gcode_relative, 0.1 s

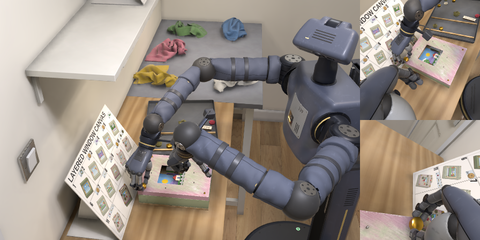R 664 25 88, 0 0 -100, 63 78 0, 18, tips 14 31 124, 24 63 126, 6 64 125, -10 43 56, -22 42 51. L 502 211 306, -45 0 -90, -57 77 29, 77, tips 15 -1 124, 24 -92 126, 6 -93 125, -10 -40 66, -21 -39 60. Base. Camera 653 1139 1165, -9 -81 -59, -99 13 -2

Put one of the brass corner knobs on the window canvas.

T1 G91 G1 X0.0 Y0.0 Z0.0 A0.0 B0.0 C0.0 S3.1
T2 G91 G1 X0.0 Y0.0 Z0.0 A0.0 B0.0 C0.0 S77.4
